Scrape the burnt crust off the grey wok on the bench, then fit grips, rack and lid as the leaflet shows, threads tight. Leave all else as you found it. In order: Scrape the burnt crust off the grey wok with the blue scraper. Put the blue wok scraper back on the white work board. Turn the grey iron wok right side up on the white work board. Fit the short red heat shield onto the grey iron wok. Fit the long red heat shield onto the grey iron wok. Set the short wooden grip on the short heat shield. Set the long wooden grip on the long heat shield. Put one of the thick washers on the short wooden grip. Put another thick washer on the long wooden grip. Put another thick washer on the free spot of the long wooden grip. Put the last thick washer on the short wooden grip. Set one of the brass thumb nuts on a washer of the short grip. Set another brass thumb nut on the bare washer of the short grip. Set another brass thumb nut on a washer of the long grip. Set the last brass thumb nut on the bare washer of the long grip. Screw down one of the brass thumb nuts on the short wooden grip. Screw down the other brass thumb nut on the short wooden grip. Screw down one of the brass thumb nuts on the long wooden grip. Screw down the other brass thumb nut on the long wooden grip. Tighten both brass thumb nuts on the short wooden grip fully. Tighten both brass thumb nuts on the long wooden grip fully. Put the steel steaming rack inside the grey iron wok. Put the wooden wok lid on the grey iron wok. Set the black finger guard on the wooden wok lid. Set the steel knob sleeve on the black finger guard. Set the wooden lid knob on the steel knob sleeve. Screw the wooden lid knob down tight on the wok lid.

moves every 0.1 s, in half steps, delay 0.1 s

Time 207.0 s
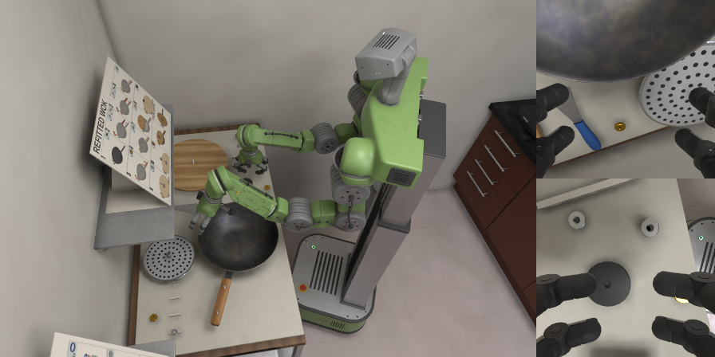C551 R489807517503598519599500487036t518474631i518526630m482526631r482474630e563763516 L445788440470595505460492409084t518553647i518453647m482454646r482545646e528771430

R544514623e536538534 L526520568490524490500t500491498i500512485m500512485r500488486e512488522
R542514625e516524518 L529520568488524492500t500491495i500511488m500510490r500489491e509490525
R542512625 L529520568490524493500t500491491i500511493m500509495r500495496e509492525
R544502623 L526520568490522493500t500490488i500503497m500503498e505490527
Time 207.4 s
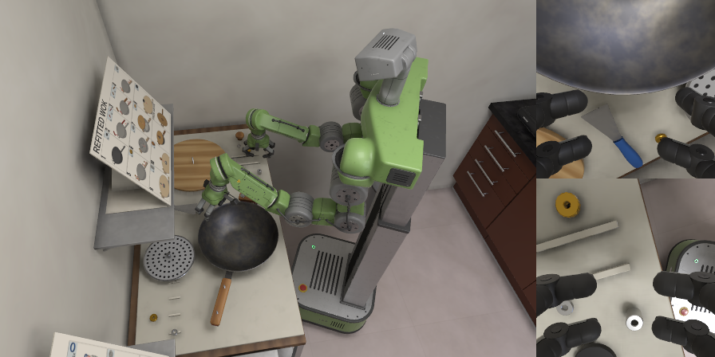C551 R497810542503598519599500487036t518474631i518526630m482526631r482474630e569769523 L450792454476597502445488417056t518541643i518469632m482470632r482529632e530770436

R542492622 L526522568490522490500t500489489i500503499m500503499r500497499
R541478620 L528520570490522490500t500491494i500502500
R539470616 L528520567490524493500t500496499i500501500r500498499
R537466606 L528520567490524493500t500502502i500506498m500506498r500494498
